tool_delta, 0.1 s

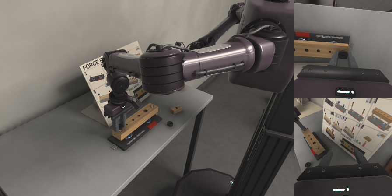R 105 526 1015, -80 58 -19, -23 0 97, 70. L -81 594 678, 0 100 0, -62 0 -78, 28. Base. Camera 684, 3 55 83, 100 -5 0

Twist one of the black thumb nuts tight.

R500500500 L500499500500500512472 B500500500
